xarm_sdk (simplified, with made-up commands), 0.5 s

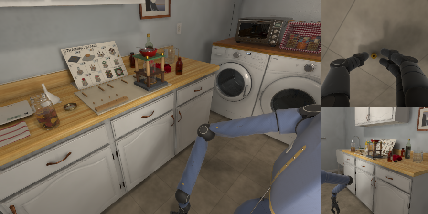R 578 201 58, 6 -2 -100, 36 -93 4, 30, tips 0 -27 177, 15 25 178, -15 25 178. Base. Camera 342 776 1426, 48 -71 -52, -84 -54 -2
arm.set_servo_cartesian([577.8, 201.2, 58.1, 177.8, -3.1, 21.1])
arm.set_gripper_position(168)
arm.move_thumb(0.0, -27.2, 176.7)
arm.move_index(15.2, 25.3, 177.9)
arm.move_middle(-15.2, 25.4, 178.1)
base.move(0.0, 0.0, 0.0)

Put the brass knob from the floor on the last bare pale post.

arm.set_servo_cartesian([576.0, 199.6, 44.6, 177.8, -3.2, 21.0])
arm.set_gripper_position(166)
arm.move_thumb(0.0, -26.9, 176.6)
arm.move_index(15.2, 25.2, 178.0)
arm.move_middle(-15.2, 25.2, 178.1)
